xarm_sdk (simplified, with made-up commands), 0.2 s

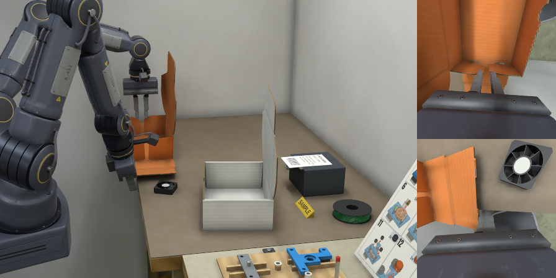R 361 -55 845, 30 25 -92, -27 -90 -33, 0. L 544 301 927, 0 0 -100, -94 35 0, 18. Base. Camera -162 -1395 1459, 47 82 -32, 87 -49 0
right.set_servo_cartesian([360.7, -55.3, 844.6, -160.1, -11.5, -20.6])
right.set_gripper_position(0)
left.set_servo_cartesian([544.1, 301.0, 926.6, -179.8, 0.2, -110.4])
left.set_gripper_position(138)
base.move(0.0, 0.0, 0.0)

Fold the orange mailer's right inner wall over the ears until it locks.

right.set_servo_cartesian([365.2, -44.8, 877.0, -159.7, -11.5, -20.6])
right.set_gripper_position(1)
left.set_servo_cartesian([543.0, 300.7, 920.0, -180.1, -0.1, -110.2])
left.set_gripper_position(148)
base.move(0.0, 0.1, 0.0)
